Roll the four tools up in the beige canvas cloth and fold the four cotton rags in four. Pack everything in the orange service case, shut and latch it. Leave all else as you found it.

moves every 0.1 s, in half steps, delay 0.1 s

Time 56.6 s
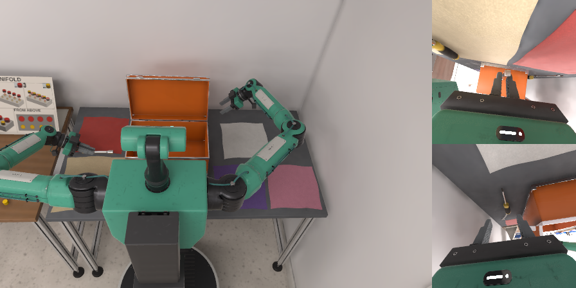C550 R531798557429571499501500400056e601745470 L376817490585553502498500600010e308754406

L498510412
L498510412
L498508416
L500508426
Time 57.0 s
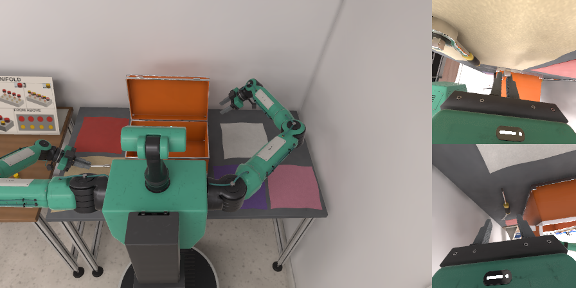C550 R531798557429571499501500400056e601745470 L376819471585553502498500600010e307748391

L499506436
L499504456
L501502474
L500500488
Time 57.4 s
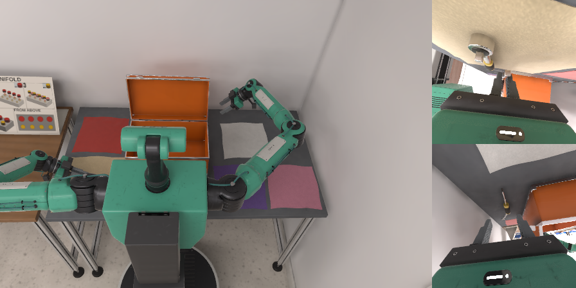C550 R531798557429571499501500400056e601745470 L375821459585553501499500600010e308743382

L500498496
hold
hold
L500502496
L498508494
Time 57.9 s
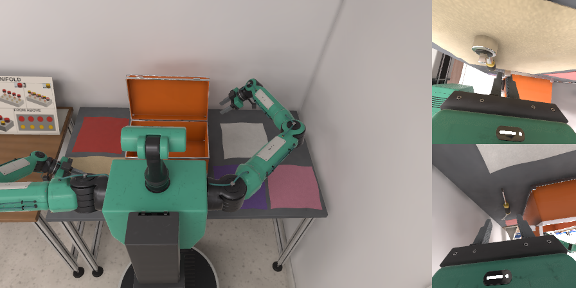C550 R531798557429571499501500400056e601745470 L375821458585553501499500600010e308743381

L496518492
L496524490
L498524490
L498520492
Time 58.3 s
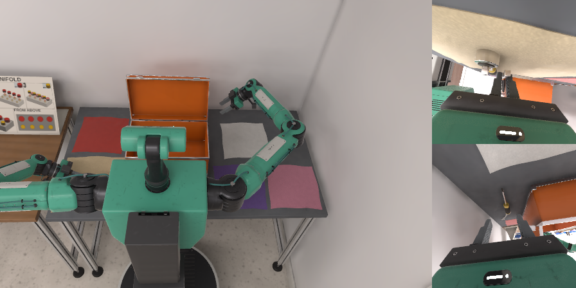C550 R531798557429571499501500400056e601745470 L374826457585553501499500600010e308743382

L498512496
L500506498
hold
hold
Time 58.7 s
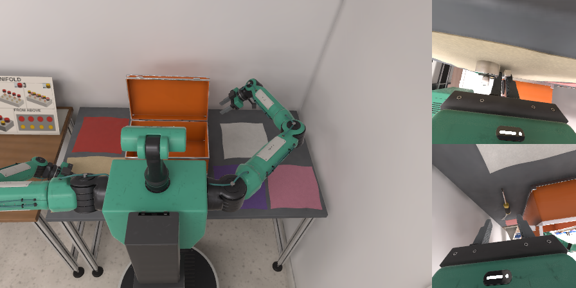C550 R531798557429571499501500400056e601745470 L374829456585553501499500600010e308744383

hold
L502498498500500500510
L502498498500500500508
hold
hold
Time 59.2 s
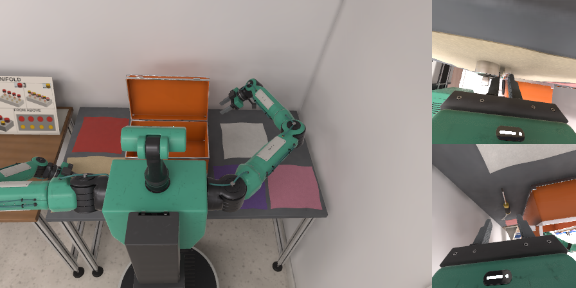C550 R531798557429571499501500400056e601745470 L374829456585553501499500600018e308744383

hold
hold
hold
R500500498 L498494498
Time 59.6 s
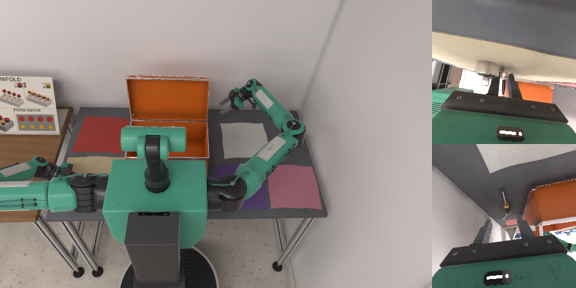C550 R531798557429571499501500400056e601745470 L374829456585553501499500600018e308744383

R498500498 L496488498
R494502498 L494478498
R492504498 L492470500e500498482
R490508498500498502500 L490462504
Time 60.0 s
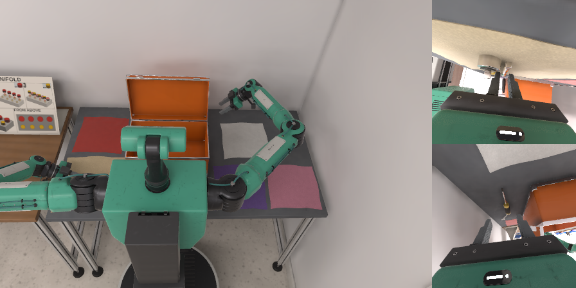C550 R530798557429571499501500400056e600745471 L373826456585553501499500600018e308743382

R486510498 L492458510
R482512498 L497462522500502504500
R478514497 L501466540500504506504
R476518499 L509470560500506508500
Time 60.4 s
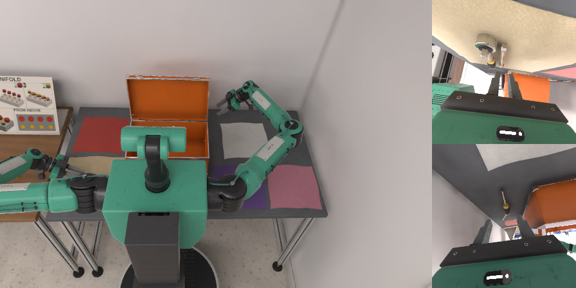C550 R526801557429570498502500400056e599747472 L371817460584555500500500600021e308742379

R474518499500498502500 L514474572502508508503
R472520499 L516474578502510510500
R472520499 L518474580502508510503
R472518497502500502500 L518474580502508510500
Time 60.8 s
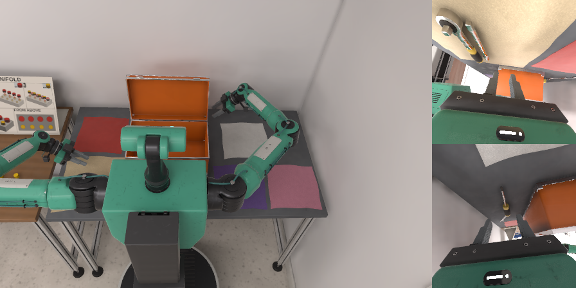C550 R520806557428570497503500400056e596749474 L374812477579561495506500600028e307748391

R472518497 L518476578500508510500
R472518497500498502500 L520480580502508512500
R474516497 L524486581502508510503e518516594
R476514497 L528492579502508508500
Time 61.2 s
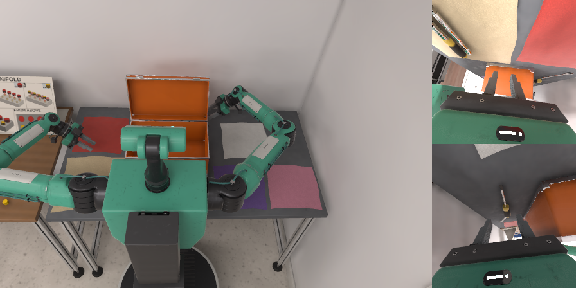C550 R514810557428569497504500400056e594752476 L378807495574567491513500599031e309753410

R478512495 L532498579504508510500
R478512495500500502500e484504512 L534502579504508510500
R478510495 L534502579502508508504
R478508497 L534504579502508508500
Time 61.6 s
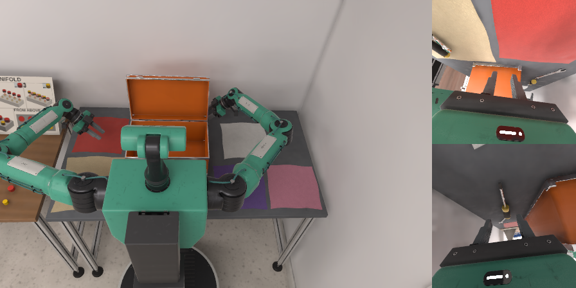C550 R508813557427568497504500400056e591753478 L385807513569572487519500598035e315756430

R478510495 L534504579504508508500
R480508496 L534502579504508508500e554498587
R482506496 L534502579504506510500e560498587
R482506494 L534502579504508510500e568502586
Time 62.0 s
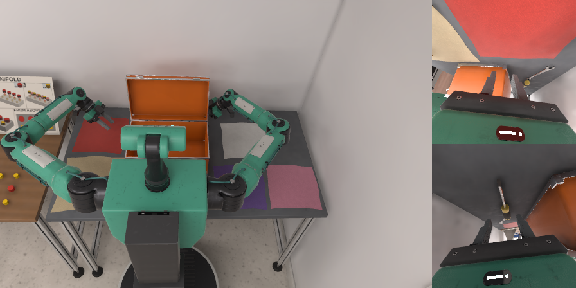C550 R503816557427568497504500400056e589754479 L392808531563576484525500597035e325758449

R480506494 L534504579504508508504e576504586
R480506496 L534504577502506508500e582502582
R478506495 L536506573502506508500e586496576
R480506496 L541508561504506508500e583500566
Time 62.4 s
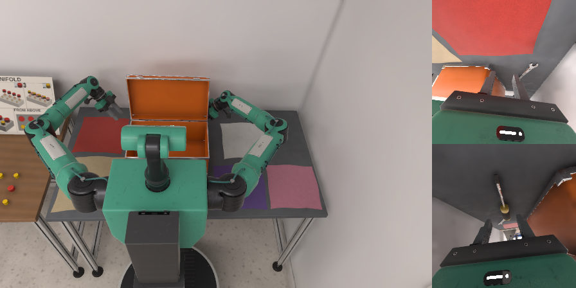C550 R499818556427568497504500400056e587755481 L400809549557580481531500595039e341758467

R480506494 L547510547504504506500e577506556
R480506494 L553516529e563508541
R482506496 L558518517
R482506496 L560520513
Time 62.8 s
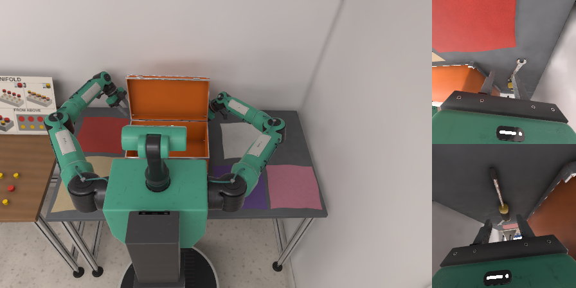C550 R494820555427568497504500400056e585755482 L411812559554582481533500594039e356758478

R484504496 L562520511
R488504498 L562520509
R490502498 L562518509
R492500496 L556516507
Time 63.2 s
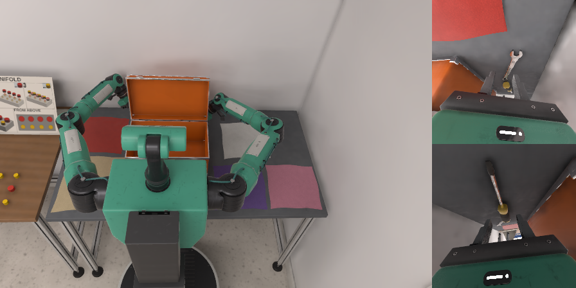C550 R491821555427568497504500400056e583756483 L424817562554582481533500594039e365761483

R492500496 L548514505500502500500
L534510505
R498498498 L520504502
R498498498 L508500498
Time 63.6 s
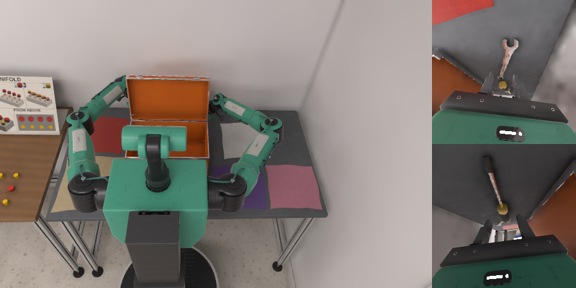C550 R490822555427568497504500400056e582757483 L434820564554582480534500594039e374763486

hold
hold
hold
R498500498 L500500496
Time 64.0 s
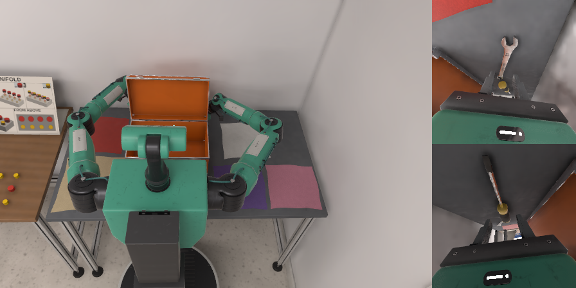C550 R490822555427568497504500400056e582757483 L434820564554582480534500594039e375764486

R496502498 L500504496
R490508498 L502510496
R486512498 L504514494500500500497
R484514496 L506518492
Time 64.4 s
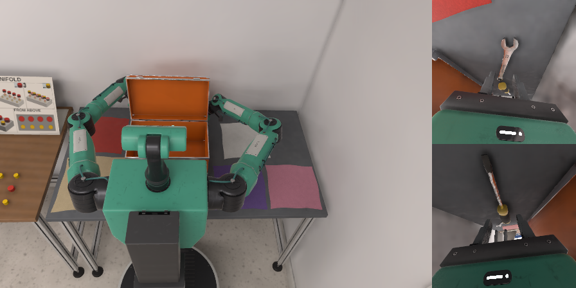C550 R488823555427568497504500400056e581758484 L435822564554582480534500594039e375764486

R486514496 L506518492e512506500
R484514498 L506518492
R484514498 L506518494
R484514498 L506518494
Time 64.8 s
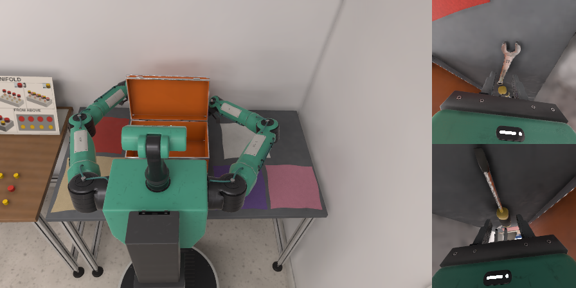C550 R485827555427568497504500400056e579760485 L436827563554582480534500594036e375766486

R486512498 L504516494500500500497
R492508498 L502510494500500500497
R494504496 L502506494
hold
